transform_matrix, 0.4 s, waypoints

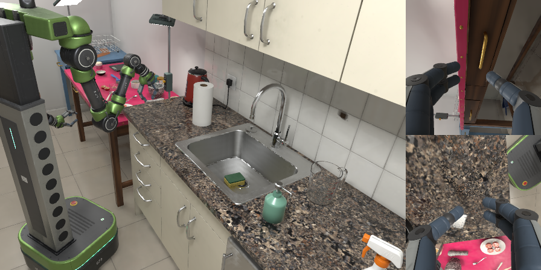R 450 -301 1044, 5 -1 -100, -81 59 -5, 29, tips 0 -24 145, 12 22 146, -12 22 146. L 462 392 710, 98 -19 0, 0 0 -100, 40, tips 0 29 146, 12 -28 147, -12 -28 147. Base. Camera -853 -1396 1774, 76 42 -50, 51 -86 5
right matrix: -0.585 -0.809 0.050 0.450 -0.811 0.585 -0.014 -0.301 -0.018 -0.049 -0.999 1.044; gripper: 0.029; thumb: 0.000 -0.024 0.145; index: 0.012 0.022 0.146; middle: -0.012 0.022 0.146
left matrix: -0.193 -0.004 0.981 0.462 -0.981 0.001 -0.193 0.392 0.000 -1.000 -0.004 0.710; gripper: 0.040; thumb: 0.000 0.029 0.146; index: 0.012 -0.028 0.147; middle: -0.012 -0.028 0.147
base: 0.000 0.000 0.000

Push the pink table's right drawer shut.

done
